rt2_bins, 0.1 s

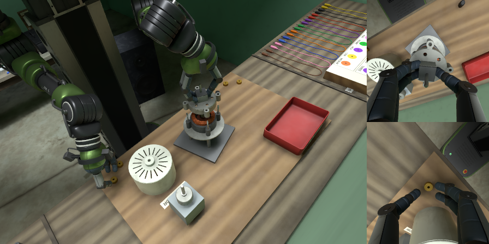R 399 -240 54, -2 1 -100, -75 66 2, 29, tips 0 -24 146, 12 22 147, -12 22 146. L 495 80 219, 0 0 -100, 51 86 0, 24, tips 0 20 144, 12 -21 147, -12 -21 146. Base. Camera 841 -254 658, -53 39 -75, 69 72 -11

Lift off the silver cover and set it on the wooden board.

0 130 136 138 134 123 128 208 128 130 128 128 127 128 128 127 128 129 141 129 128 128 128 237 128 128 128 128 128 128 128 128 128 128 128 128
